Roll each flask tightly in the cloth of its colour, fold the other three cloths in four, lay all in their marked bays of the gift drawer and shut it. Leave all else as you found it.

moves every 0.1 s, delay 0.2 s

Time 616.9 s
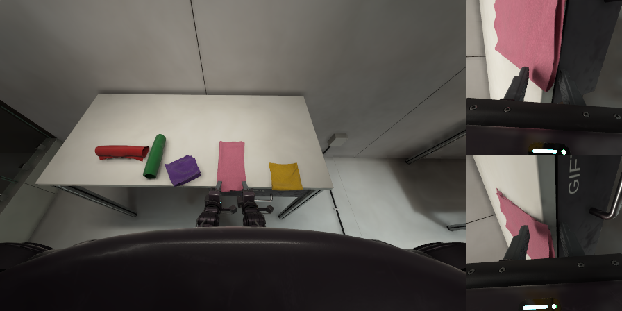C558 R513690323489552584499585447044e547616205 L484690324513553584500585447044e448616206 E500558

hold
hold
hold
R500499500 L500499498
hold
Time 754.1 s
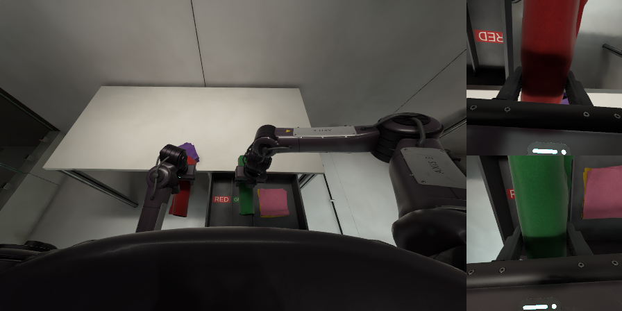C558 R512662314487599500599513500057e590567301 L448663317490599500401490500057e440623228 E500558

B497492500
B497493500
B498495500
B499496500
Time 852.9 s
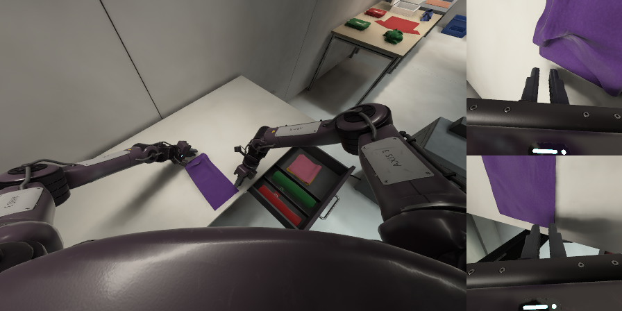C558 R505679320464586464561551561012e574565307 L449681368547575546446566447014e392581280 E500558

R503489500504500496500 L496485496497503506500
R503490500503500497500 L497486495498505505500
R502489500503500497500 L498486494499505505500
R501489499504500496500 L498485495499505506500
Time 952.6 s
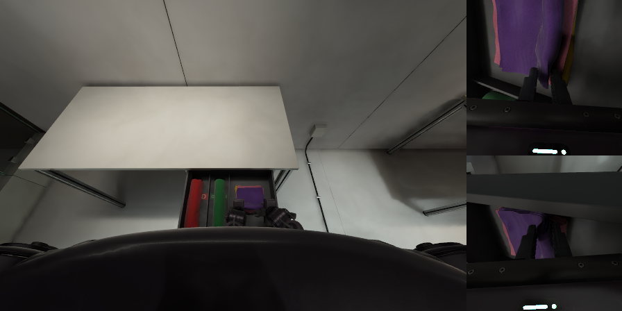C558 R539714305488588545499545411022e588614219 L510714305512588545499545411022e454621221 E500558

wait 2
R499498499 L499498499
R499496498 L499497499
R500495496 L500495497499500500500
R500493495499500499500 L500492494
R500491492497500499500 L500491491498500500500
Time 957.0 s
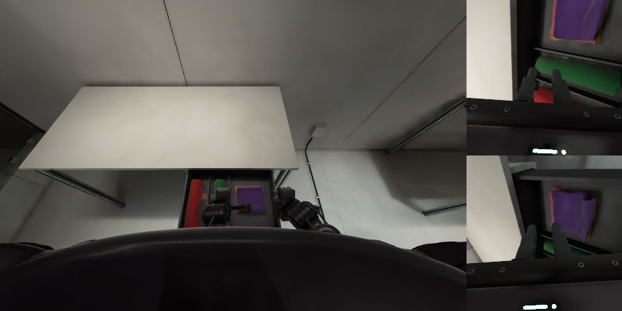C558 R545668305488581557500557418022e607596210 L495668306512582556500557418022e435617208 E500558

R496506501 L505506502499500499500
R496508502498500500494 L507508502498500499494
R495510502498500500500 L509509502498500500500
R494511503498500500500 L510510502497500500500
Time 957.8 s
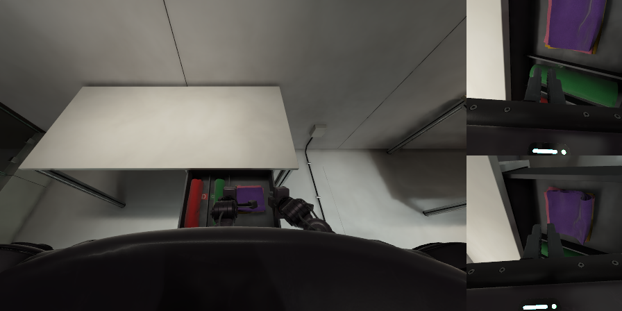C558 R541676308488585552500552415008e602602213 L502676308512584552500552415008e442619213 E500558

R495512501498500500503 L508512501497500500503
R495513501498500500503 L507513500497500499503
R495514500497499500496 L507514501498500499503
R496514500497500500500 L506514501498500500496
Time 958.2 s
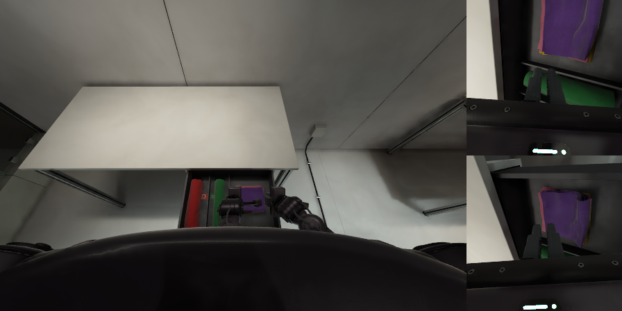C558 R540682309488586549500549413011e598606214 L506682309512587548500548412008e447620216 E500558

R497514500497500500500 L505515500497500500500e511500504
R498514500497500500500 L504515499497500500500e511500503
R498514500497500500500 L503515499497500500500
R498514499497500500500 L501515499497500500500
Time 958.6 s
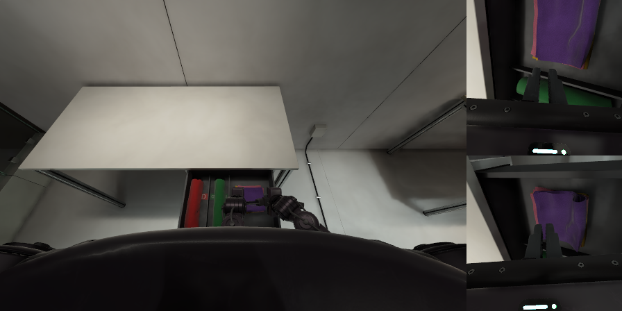C558 R538689309488589545500545411005e595609216 L509689309512589544500545411011e451620218 E500558

R498515499497500500500 L500516498497501500500
R499516499 L500516498
R499516498499500499500 L500515499499500499500
R499515498499500500500 L499515499
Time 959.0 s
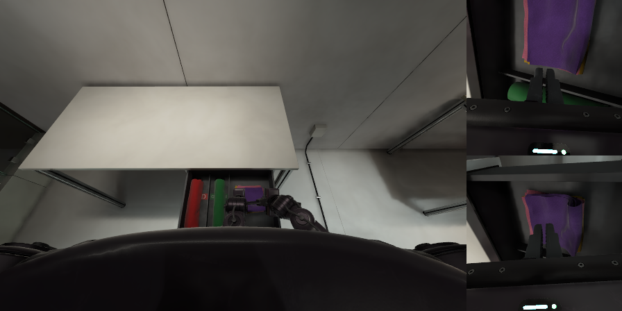C558 R538696309488591540500541409005e592612218 L510696309512591540499541409004e453621219 E500558

R499515498499500500500 L499516498499500500500
R499515498499500500500 L499515498499500500500
R499515497499500500500e492505502 L499515497498500500500
R500515495498500500500 L499515495498500500500e500501505
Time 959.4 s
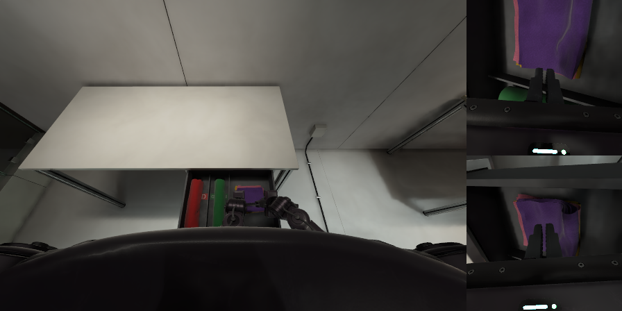C558 R538703309488591539500539408005e590613220 L510703309513591539500539408004e455621221 E500558

R500514492497500500500 L499513492498500500500e495502506
R500511489 L499511489498500500500e495501503
R499509487498500500500 L499510488498500500500
R500508488 L500508488
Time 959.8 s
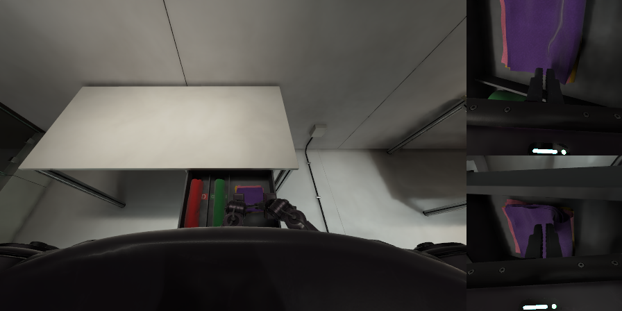C558 R538710307488593536500536407005e587614220 L510710306512593536500536407004e454621223 E500558

R499506492 L500506491
R499504495 L500505494
R499503497 L499503497
hold
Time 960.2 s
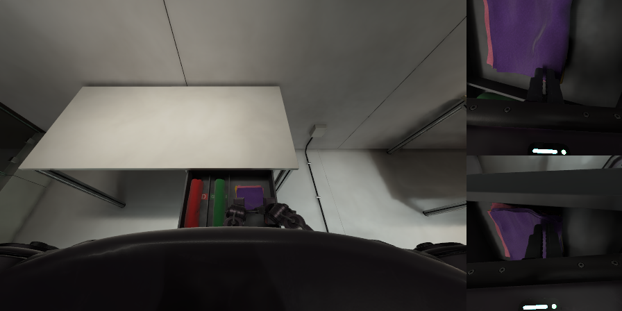C558 R538713303488593535500535406005e587614220 L510713302512593535500535406004e454621222 E500558

L499500499
R499499499
hold
hold
R499501499 L499500499
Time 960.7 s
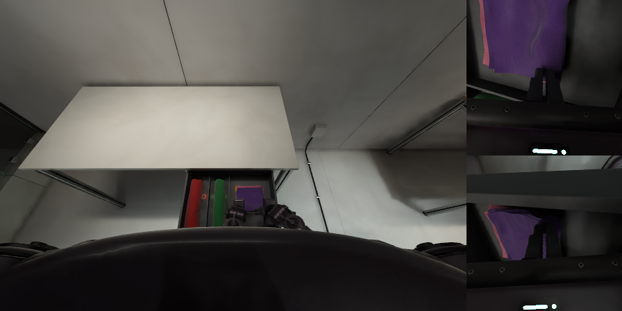C558 R538714302488593534500535406005e587614219 L510714302512593535500535406004e454621222 E500558

R499502499 L499501499
R499502500 L499502500
R499503500500500500497 L500502500
R499503499 L499502499
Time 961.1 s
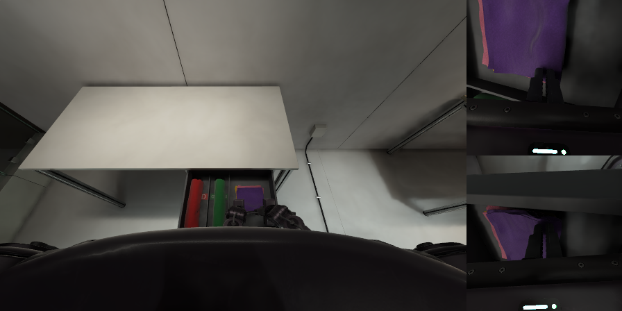C558 R538715302488593534500535406005e587615220 L510715302512593535500535406004e454621222 E500558

R500503499 L499502499
R500502499500500499507 L499502499
R500502499 L499502500
R499502499500500500500 L499502500
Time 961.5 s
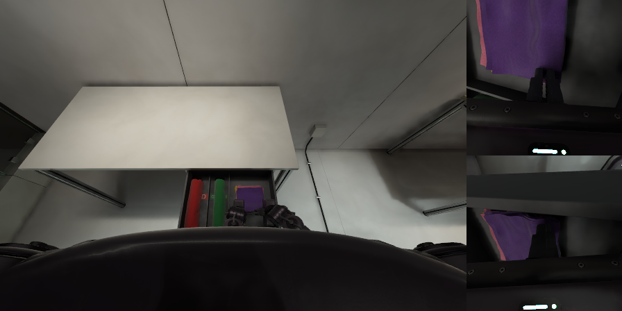C558 R538716302488593534500535406000e586615220 L510716302512593535500535406004e454621223 E500558

R499502499 L499502499
R500502499 L499503499500500500497
R500502499
R499502500 L499501499
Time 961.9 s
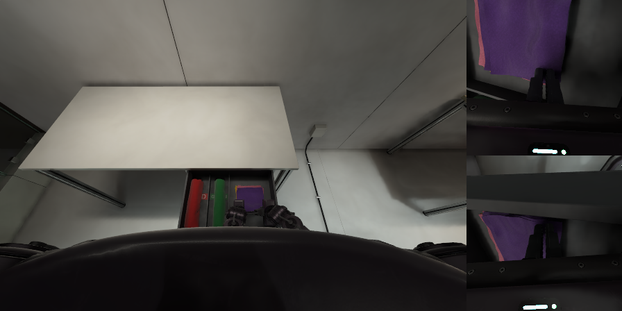C558 R538717302488593534500534406004e586615221 L510717302512593535500535406004e454621223 E500558

L499500499500500499509
hold
R499499499 L499500499500500500500
hold
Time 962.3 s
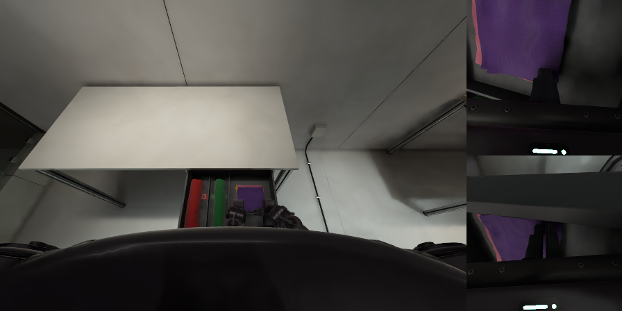C558 R538718302488593534500534406004e585615221 L510717302513593534500535406000e454621223 E500558

hold
hold
R499497499 L500497500
R499495499 L500495500
R500491499 L499492499
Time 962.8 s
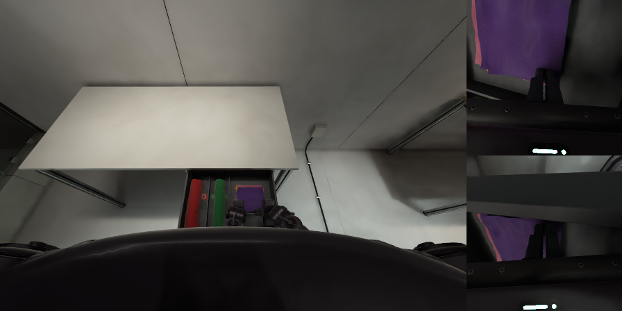C558 R538717302488593534500534406004e586615221 L510717302513593534500535406004e454621223 E500558

R500486499 L499488499
R499482499 L500483500
R499479500 L500479500
R499477500501500500500 L499477500
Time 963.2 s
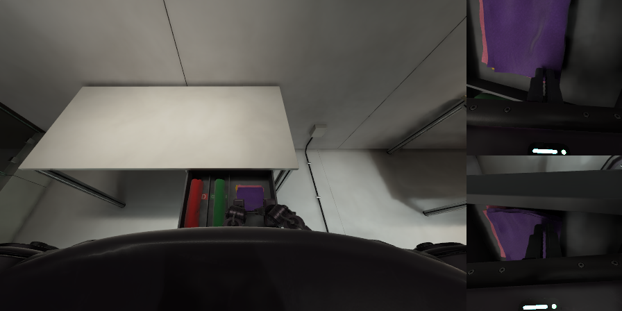C558 R538712302488593534500534406004e588614219 L510712302513593534500535406003e453621221 E500558

R499477499502500500500 L499477500502500500500
R499477500503500500500 L499476500503500500500
R500477500503500500500 L499476499503500500500
R499476500503500500500 L500477499503500500500
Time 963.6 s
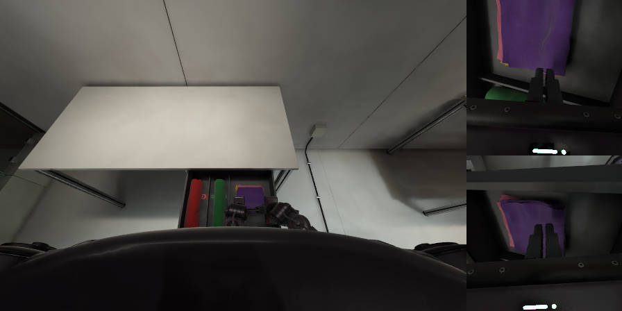C558 R538702302488592537500537407004e592611216 L510701302513592537500537407003e450621219 E500558

R499476500503500500500 L499477500503500500500
R499478499503500500500 L498477500503500500500e496499497
R500479500504500500500 L497478500504500500500e495499496
R500481500505500500500 L494478500505500500500
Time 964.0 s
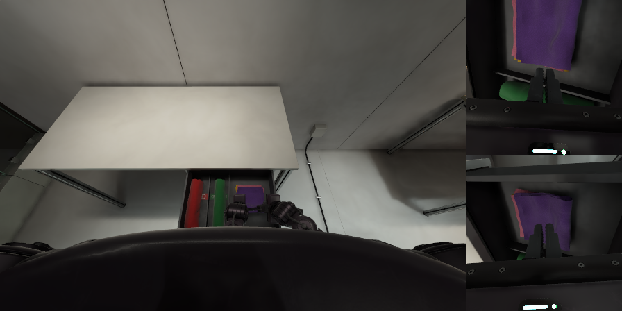C558 R538692302488590541500541409004e596607214 L510691303513591541500541409003e447620217 E500558

R501482500505500500500 L490478499505500500500
R502482499505500500500 L486479500505500500500
R502483500505500500500 L485481500505500500500
R503485499505500500500 L483482500504500500500
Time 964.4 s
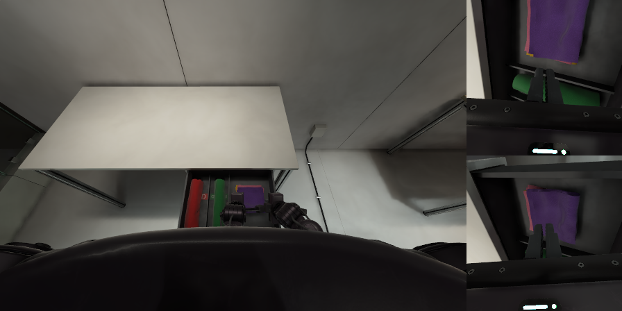C558 R539683303488587547500548412004e600603212 L506681303513587547500548412003e441620215 E500558

R504485499504500500500 L482484500504500500500
R503485499504500499500 L480486499504500500500
R503486500504500499500 L479486499504500500500
R504487499504500500500 L479487499504500500500
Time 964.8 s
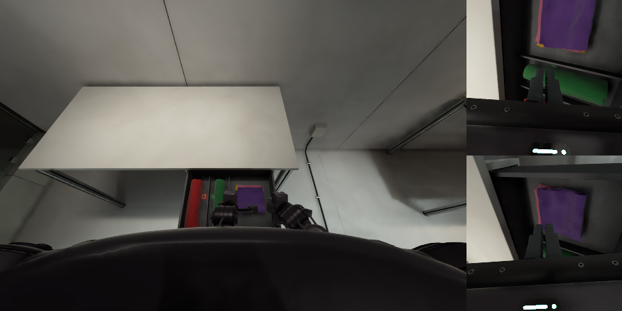C558 R541677303488584553500553415004e604599211 L498674303513584552499553415003e433618212 E500558

R504487499504500500500 L479488499504500500500
R504488499503500500500 L478489499504499500500
R504488499503500500500e504493495 L478490499503499500500
R505489499504500500500e504492495 L478490499503500500500
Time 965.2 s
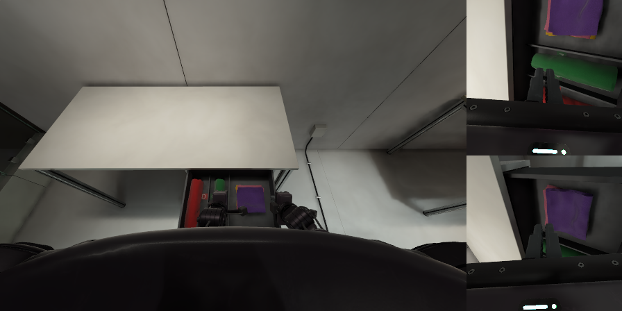C558 R543671303488581557500558418004e608595210 L489669303513581557500558418003e425615209 E500558

R505489499504500500500 L477491499503500500500
R504489499503500500500 L477493499503500500500
R504490499502500500500 L478494500503500500500
R503491500502501500500 L481495499503500500500
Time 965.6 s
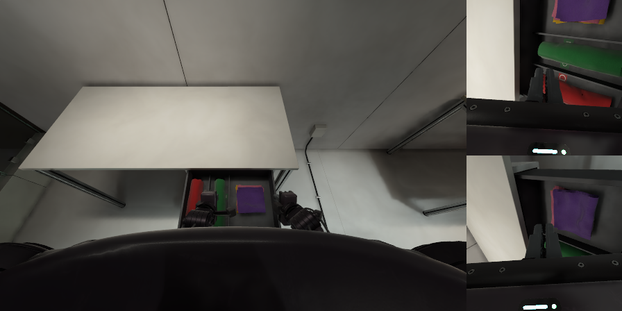C558 R546666303488578561500562421004e610591209 L480665303512578561500561421003e415610206 E500558

R503493499502501500500 L486496499
R502495499502500500500 L490497499501500500500
R501497500 L494498499501500500500
L497499499
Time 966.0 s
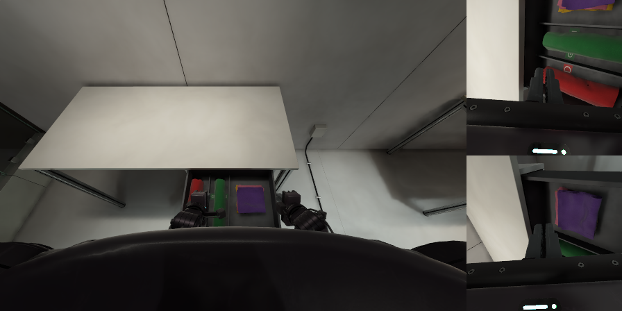C558 R547663303488576564499564423004e612589208 L473663303513577563500564423003e409606204 E500558

hold
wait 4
L500500500
hold
hold
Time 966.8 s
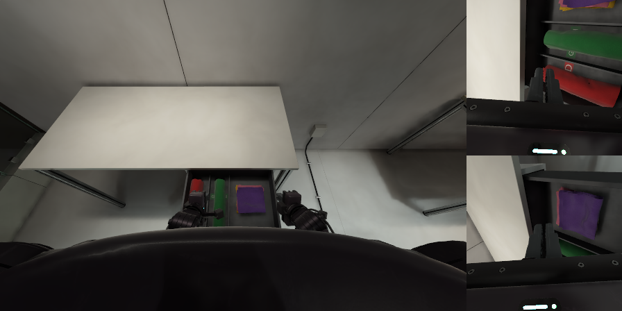C558 R547663303488576564499564423004e612589208 L473663303512576563500564423003e408605204 E500558

L499500499
hold
B499503500
B496512500
B492525500
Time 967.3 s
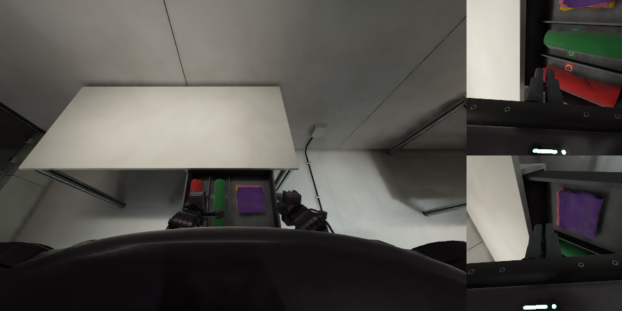C558 R547663303488576564499564423004e612589208 L472663303512576563500564423003e407605204 E500558

B488537501
B485546501
B483552501
B482556500
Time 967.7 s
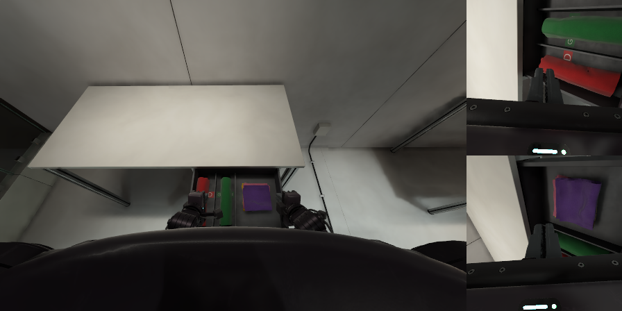C558 R546663302488576564499564423004e610589207 L471663303512576563500564423003e405605203 E500558

B482556500
B484552501
B486545501
B488537500
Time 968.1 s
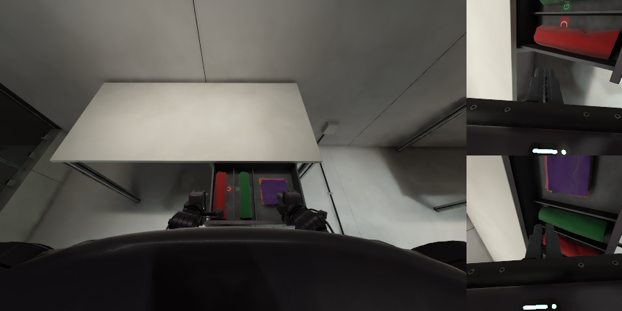C558 R548663303488576564499564423004e613589209 L473663303513576563500564423003e409605205 E500558

B491527500
B496514501
hold
hold
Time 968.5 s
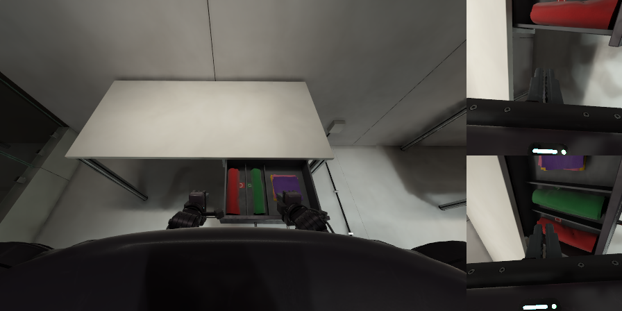C558 R549663303488576564500564424004e615589209 L474663303513576564500564423003e410606205 E500558

hold
hold
hold
hold
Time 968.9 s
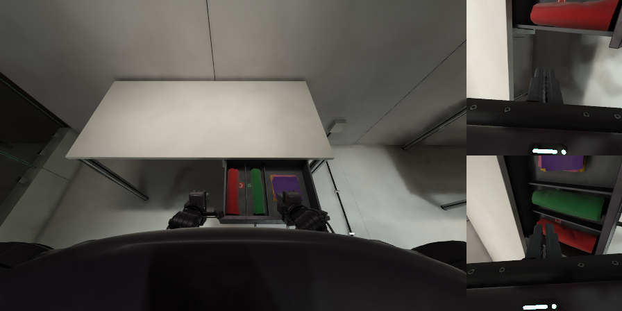C558 R547663303488576564499564423004e611589208 L472663303512576563500564423003e407605204 E500558

hold
hold
hold
R501500498500500500534
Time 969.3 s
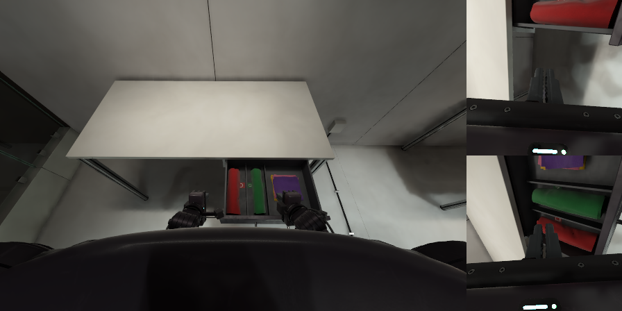C558 R547663303488576564499564423004e613589208 L473663303513576563500564423003e408605204 E500558

R500500494
R500500489501501499500
R500501486502501499500
R501502482503501499500
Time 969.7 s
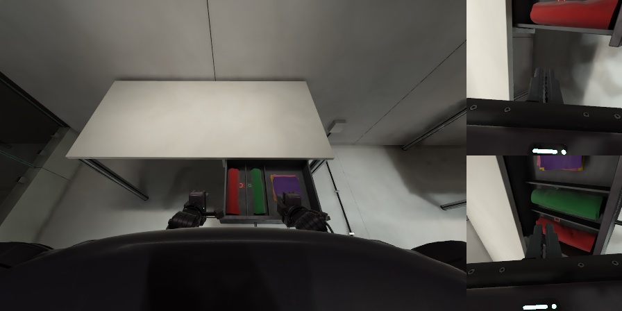C558 R547663300489576564499564424004e612588207 L472663303512576563500564423003e408605204 E500558

R502503478503502499500
R502505477504502498500
R502506476504502498500
R502507477503502498500
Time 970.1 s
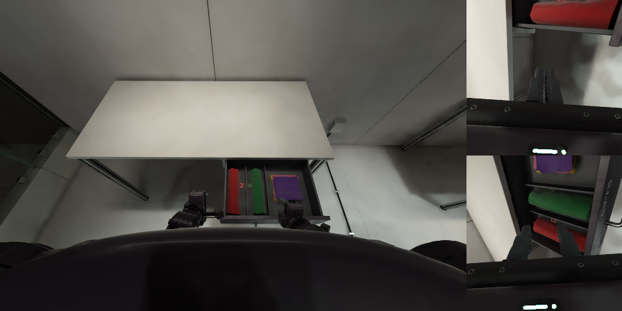C558 R548665292491573568499568427038e610585202 L472663303512576563500564423003e408605204 E500558

R502508478503502498500
R502510478504502498500
R501511478504502498500
R501512479504501498500e494502494
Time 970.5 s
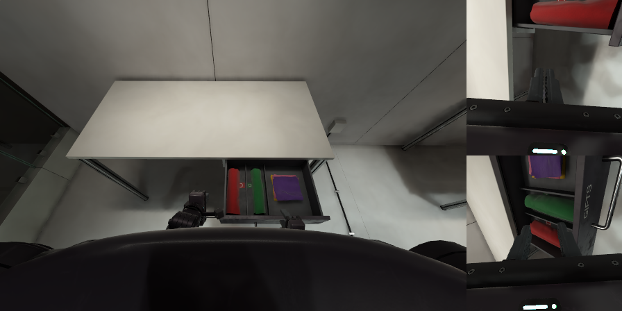C558 R549669282495569572499572431038e607584196 L473663303512576563500564423003e408605204 E500558

R501513480504502498500e496505500
R502514481504502498500e493506498
R501515482504501498500
R500516483505501499500
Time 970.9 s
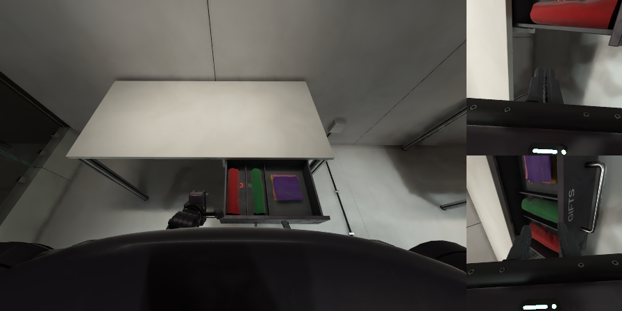C558 R550675273499565576499576435038e604586194 L473663303512576563500564423003e408605205 E500558

R500517484505501500500
R500518485504500500500
R500519487504500500500
R500521488505500500500
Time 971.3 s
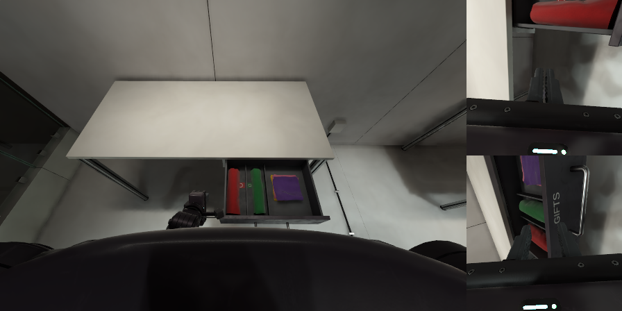C558 R550683266500559581500581441038e599589191 L473663303512576563500564423003e408605205 E500558

R500521490505500500500
R500521492504500500500
R500523494504500500500
R500524497504500500500
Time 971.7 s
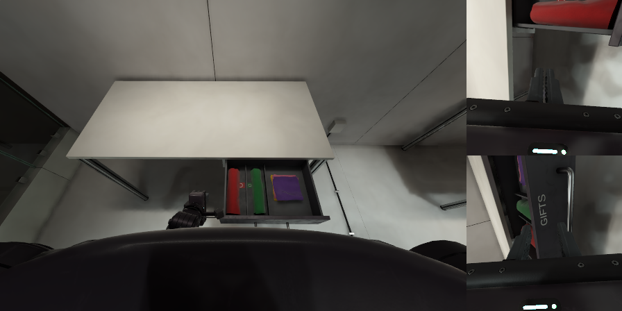C558 R550692261501553585499585447038e591594190 L473663303512576563500564423003e408605205 E500558

R500523499503500500500
R500523502503500500500
R499522503502500500500
R499519502501500500500
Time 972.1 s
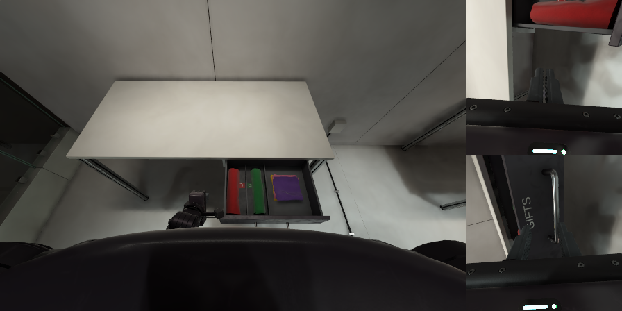C558 R550703261500547588499588453038e582602192 L473663303512576563500564423003e408605205 E500558

R500515502501500500500
R500510503501500500500
R500506502
R500503500
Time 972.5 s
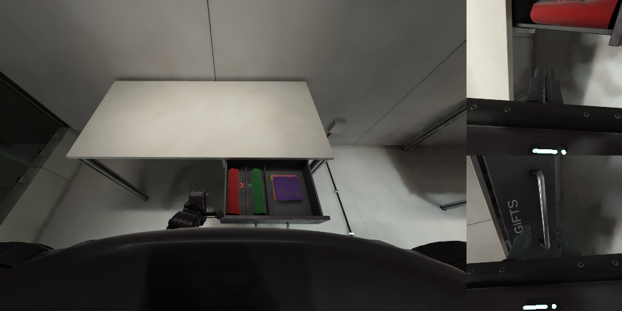C558 R550709262500545589499589455038e576607195 L473663303513576563500564423003e408605205 E500558

hold
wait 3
R501500500
R501500501
hold
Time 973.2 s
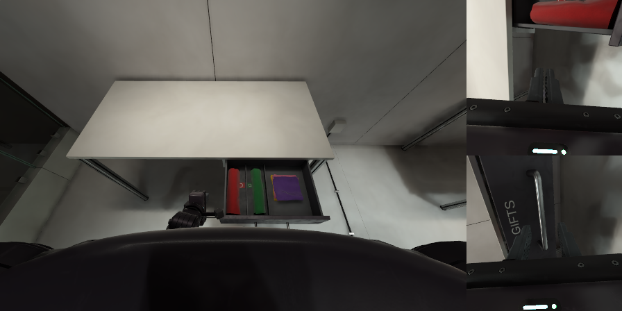C558 R550710262500546589499589454038e575607195 L473663303513576563500564423003e408605205 E500558

hold
R500500500
hold
R500500501
R500501502
R500502504
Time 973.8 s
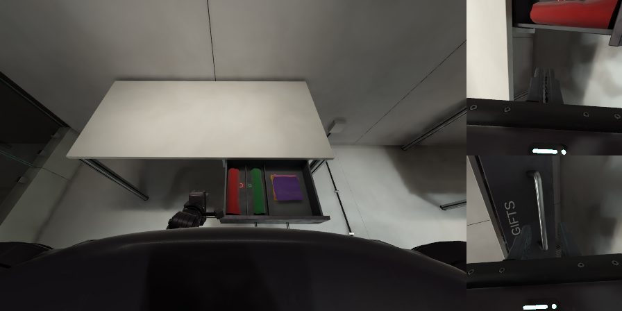C558 R550710262500546589499589454038e575607195 L473663303513576563500564423003e408605205 E500558

R499503507
R499504510
R499505512
R499506513
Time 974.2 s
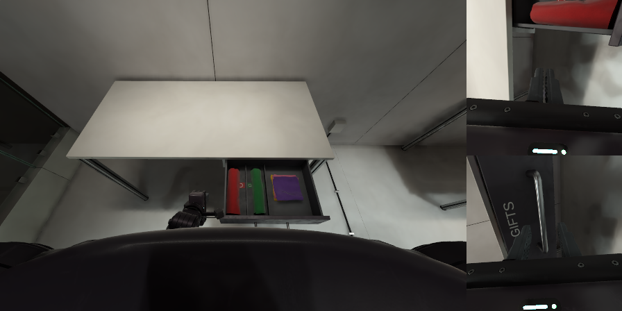C558 R550712265501546589499589454038e574609197 L473663303512576563500564423003e408605205 E500558

R499506514
R499506514
R498507515501500499500
R498507514
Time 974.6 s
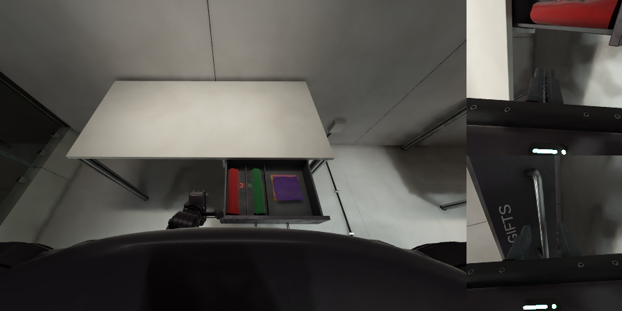C558 R550714271500546589499589454038e573611200 L473663303512576563500564423003e408605205 E500558

R499506514500500500500
R499505512
R499504510
R500503507
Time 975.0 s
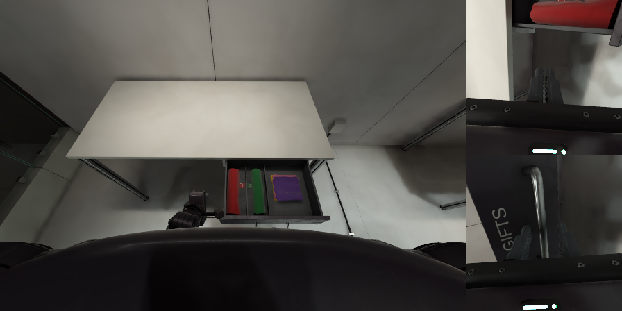C558 R549717278501545589500589455038e571614204 L473663303513576563500564423003e408605205 E500558

R500502505
R500501502
hold
hold
